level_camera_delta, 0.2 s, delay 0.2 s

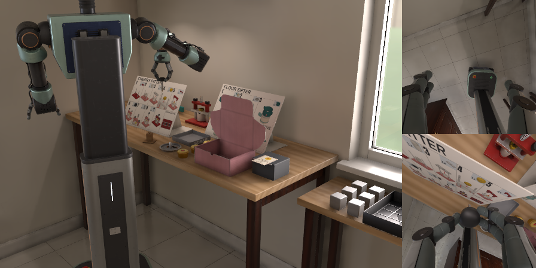R -218 493 2380, -4 100 -5, 97 3 -23, 27, tips 0 -22 145, 12 22 146, -12 22 146. L -823 637 2203, 0 100 0, 93 0 37, 126, tips 0 75 145, 12 -74 147, -12 -74 147. Base. Camera 796, 0 32 95, 100 1 0

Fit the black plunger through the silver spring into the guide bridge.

R564445551503505497485t500515495i500488496m500487496 L500500500 B500500500
